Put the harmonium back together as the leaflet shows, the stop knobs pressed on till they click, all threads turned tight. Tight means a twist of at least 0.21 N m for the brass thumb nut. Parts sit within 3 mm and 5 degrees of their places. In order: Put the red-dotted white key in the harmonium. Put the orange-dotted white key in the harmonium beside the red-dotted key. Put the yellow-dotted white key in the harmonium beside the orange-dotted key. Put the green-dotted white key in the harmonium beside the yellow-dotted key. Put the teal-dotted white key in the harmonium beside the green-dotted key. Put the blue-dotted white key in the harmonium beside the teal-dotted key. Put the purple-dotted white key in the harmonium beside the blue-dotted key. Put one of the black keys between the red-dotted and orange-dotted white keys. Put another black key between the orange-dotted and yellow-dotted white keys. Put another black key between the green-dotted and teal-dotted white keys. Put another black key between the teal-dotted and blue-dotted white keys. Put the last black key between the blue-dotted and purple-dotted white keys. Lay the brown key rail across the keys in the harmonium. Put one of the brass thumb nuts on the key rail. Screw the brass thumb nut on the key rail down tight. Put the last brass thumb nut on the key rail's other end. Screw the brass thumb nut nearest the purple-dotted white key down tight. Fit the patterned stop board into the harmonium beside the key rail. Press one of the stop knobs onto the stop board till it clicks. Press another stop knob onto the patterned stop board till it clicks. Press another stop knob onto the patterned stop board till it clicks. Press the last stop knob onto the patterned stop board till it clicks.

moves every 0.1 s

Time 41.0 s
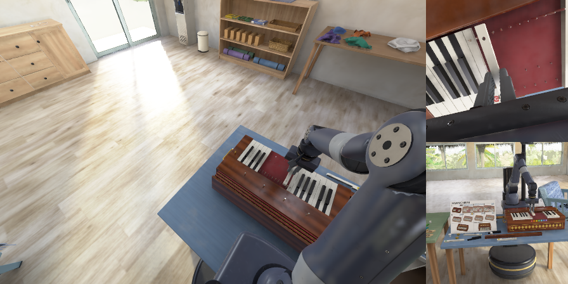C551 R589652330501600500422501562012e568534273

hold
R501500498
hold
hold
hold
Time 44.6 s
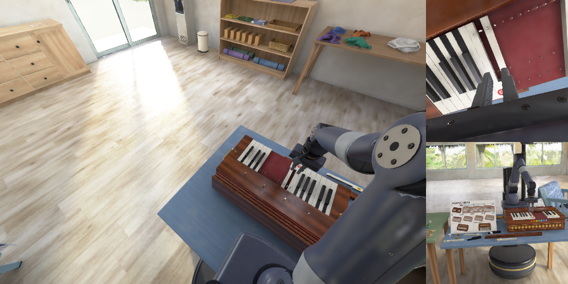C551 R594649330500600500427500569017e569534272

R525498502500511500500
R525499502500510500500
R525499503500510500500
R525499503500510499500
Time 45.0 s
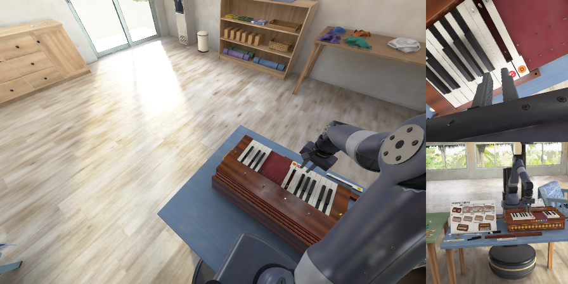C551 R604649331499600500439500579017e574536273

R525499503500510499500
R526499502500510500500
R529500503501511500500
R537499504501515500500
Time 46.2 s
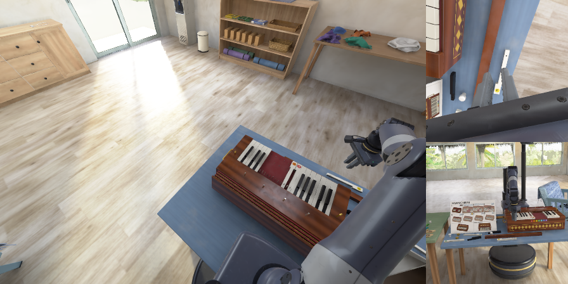C551 R659655339500600500518500598017e604563283

R532535504501526500500
R524534503501522499500
R518528502500518499500
R511521502500513499500
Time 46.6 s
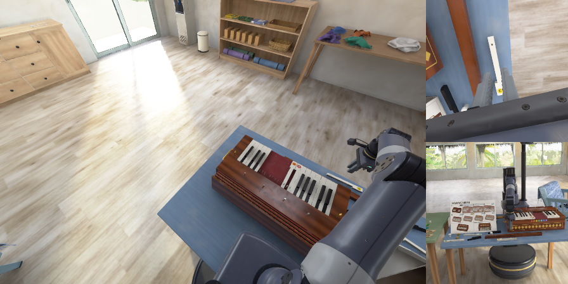C551 R670669341500600500550500587017e613579287

R507517501501509499500
R504509500501505499500
R501503499
R500499499500500500500
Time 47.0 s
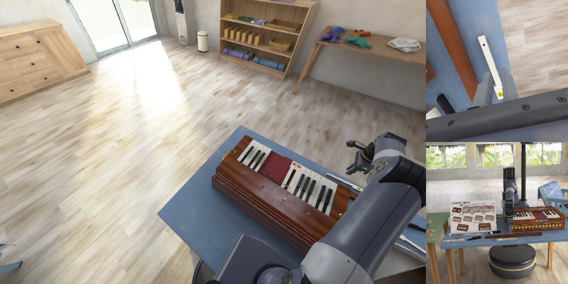C551 R672674341500600501558499582017e614583287

hold
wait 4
R499499500
hold
hold
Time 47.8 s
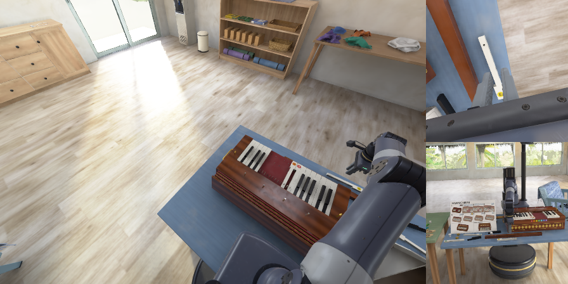C551 R672674341500600500557499582017e614583287

hold
R500505496500500500511
R502512492
R503520488
R504523488500499500500
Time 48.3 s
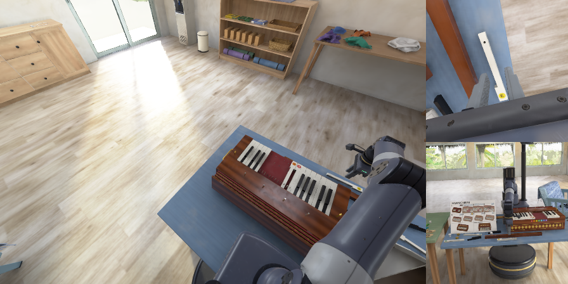C551 R673679339500600500557500582028e616584287

R502524490
R501522493
R501518497
R500514499
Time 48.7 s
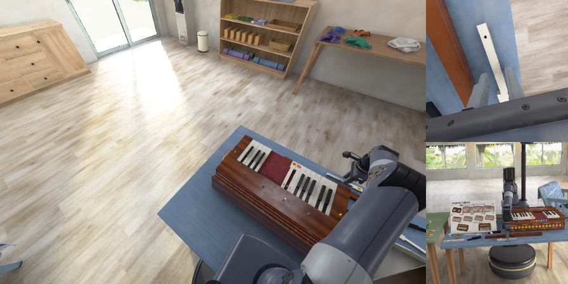C551 R674688336500600500557500582028e618589287

R500507499
hold
hold
R499499500
hold
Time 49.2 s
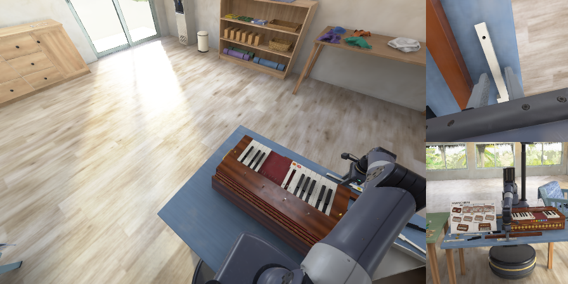C551 R674690336500600500557500582028e618590287

hold
R500499499500500500472
hold
hold
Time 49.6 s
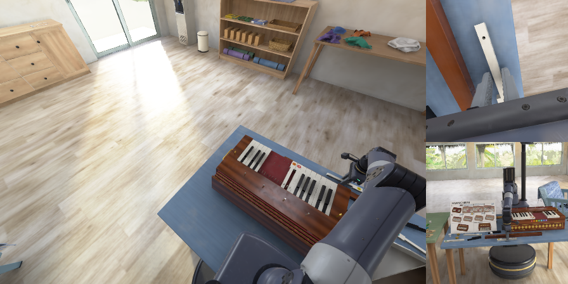C551 R674690336500600500557500582014e618590287

hold
hold
hold
R499494499
R499486499
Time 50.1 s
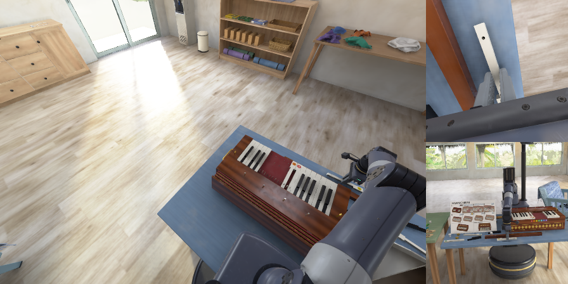C551 R674689336500600500557500582012e618590287

R497476499500498500500
R494470500500495500500
R489467499500491500500
R483464499500485500500
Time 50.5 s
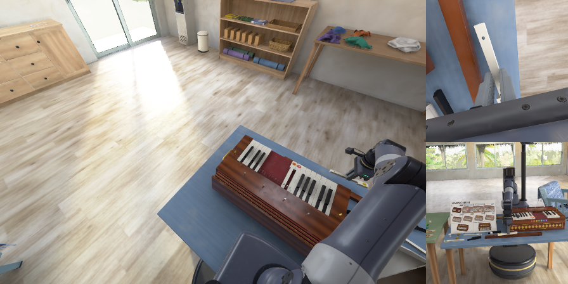C551 R671676335500600500548500588012e615580285

R476459499500479500500
R470453499500475501500
R464451498499473501500
R458454498499471500500
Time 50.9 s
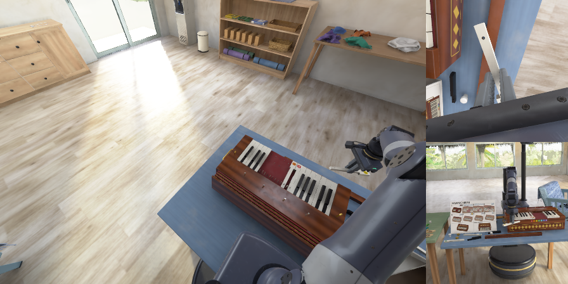C551 R657656335500600500511500599012e605562282

R451462498500471500500
R445471498500472501500
R441481498500475501500
R439490498500477500500
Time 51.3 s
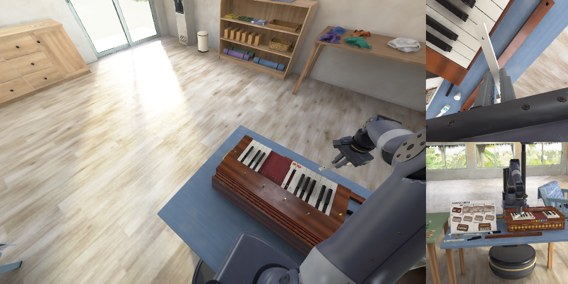C551 R633646335500600501472499596012e590546277

R439496498499478500500
R441498498499480500500
R450499498500483501500
R461500498500487501500
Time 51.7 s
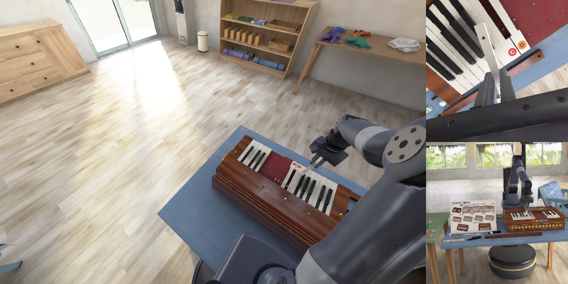C551 R610645334500600500446500584012e577538274

R468500499500490501500
R473500499500491500500
R474499498500491500500
R474500499500491501500
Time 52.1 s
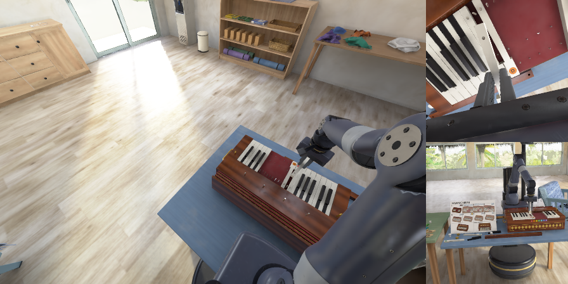C551 R598645334500600500434500575012e571535272

R475500499501492501500
R475500499501492500500
R476503498500491500500
R478507499500491500500
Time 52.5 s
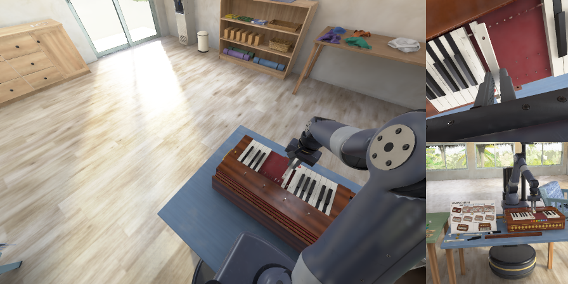C551 R587646333500600500425500566012e566533271

R485511499500493500500
R492515499500496500500
R498514499
hold
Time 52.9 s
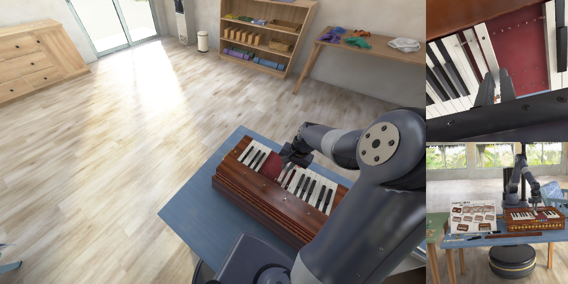C551 R584652333500600500422500562012e565535274

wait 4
R501500499
hold
hold
hold
R500500499
